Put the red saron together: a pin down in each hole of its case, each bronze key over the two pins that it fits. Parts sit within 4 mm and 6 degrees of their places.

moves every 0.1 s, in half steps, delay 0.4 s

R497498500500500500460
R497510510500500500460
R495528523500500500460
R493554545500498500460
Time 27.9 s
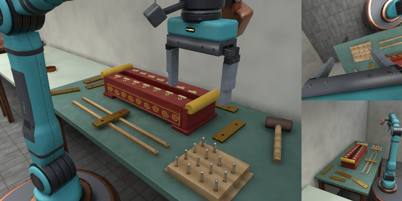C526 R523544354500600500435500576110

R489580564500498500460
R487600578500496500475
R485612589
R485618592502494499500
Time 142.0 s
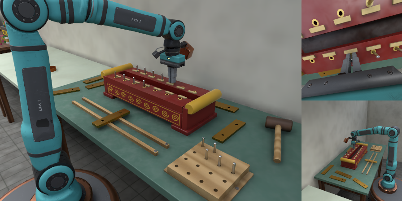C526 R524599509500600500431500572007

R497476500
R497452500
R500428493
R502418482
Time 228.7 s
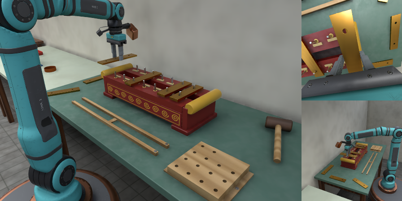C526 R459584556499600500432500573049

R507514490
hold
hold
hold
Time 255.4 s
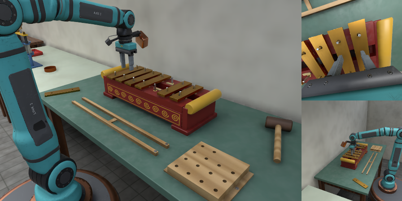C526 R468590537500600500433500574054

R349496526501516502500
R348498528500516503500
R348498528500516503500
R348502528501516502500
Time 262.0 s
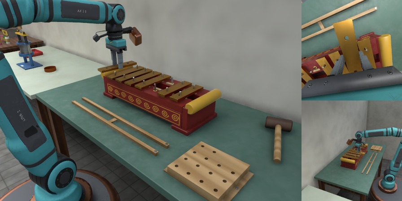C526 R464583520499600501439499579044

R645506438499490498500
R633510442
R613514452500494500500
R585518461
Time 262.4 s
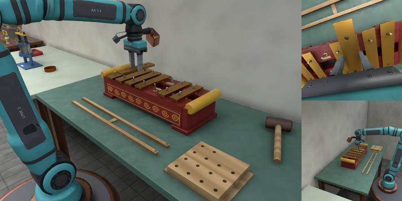C526 R486583511499600500434499575044

R554522476
R530520486
R513512494
hold
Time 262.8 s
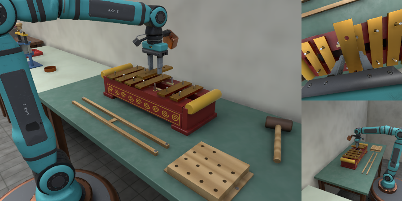C526 R507585502500600500431500573044

hold
hold
hold
R500502500
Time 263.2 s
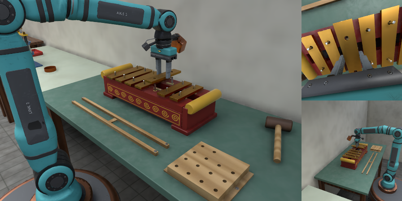C526 R514589499499600500431500572044

R500510500
R499516498
R497520500
R497520500
R497520500
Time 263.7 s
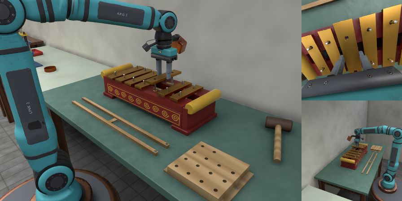C526 R514589499499600500431500572044

R499520498
R499520498
R499520498
R497518500
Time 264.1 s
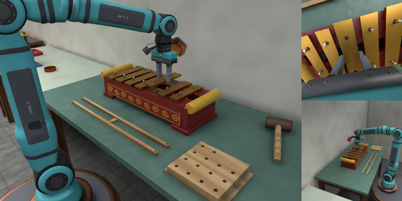C526 R514593499499600500431500572044

R497510500
hold
hold
hold
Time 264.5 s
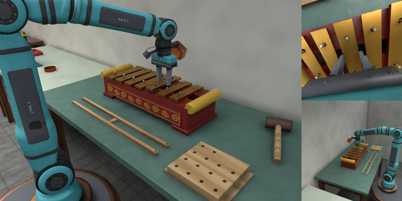C526 R514597499499600500431500572044

R500500500500500500510
R500500500500500500506
hold
hold
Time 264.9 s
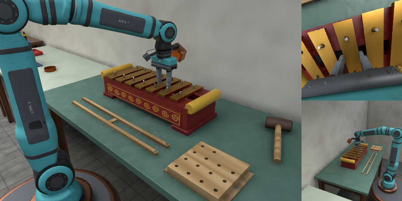C526 R514599499500600500431500572044

R497490500
R497472500
R496442498
R493410493
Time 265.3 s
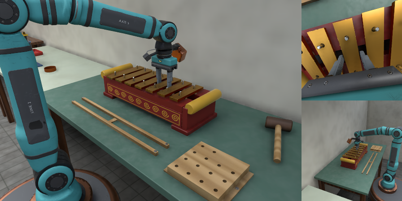C526 R514599499500600500431500572050

R483388483
R467378467
R453382455
R447394449
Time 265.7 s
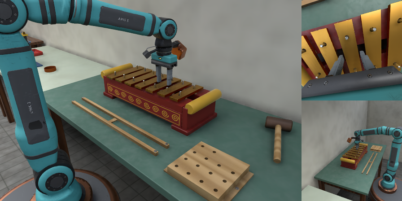C526 R514595499500600500431500572050

R450414454
R460436465
R473458475500500500500
R484476484
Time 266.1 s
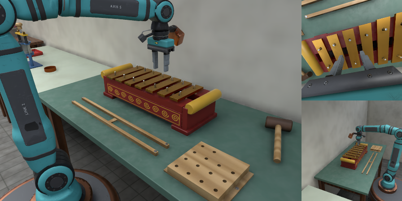C526 R510577495500600500431500572050

hold
hold
hold
hold
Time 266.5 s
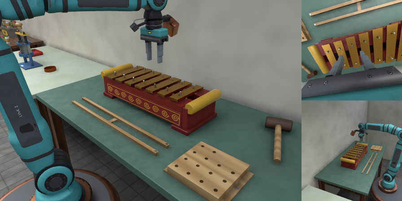C526 R504568489500600500431500572050

R497498500500500500540
R497498500500500500540
R497498500500500500540
R500498500500500500535
hold
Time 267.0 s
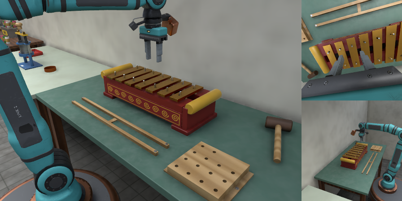C526 R504567489500600500431500572050

hold
hold
hold
hold
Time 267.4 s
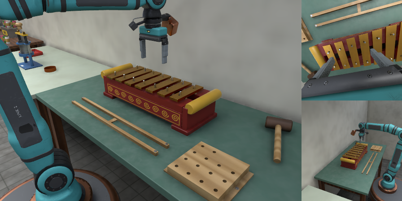C526 R503567489500600500431500572110

hold
hold
hold
hold
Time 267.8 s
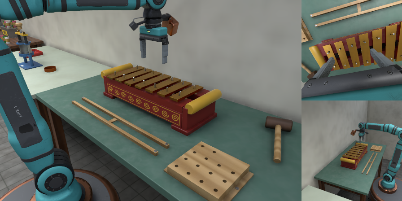C526 R504567489500600500431500572110

hold
hold
hold
hold
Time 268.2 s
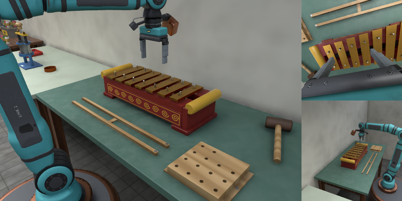C526 R504567489500600500431500572110

done
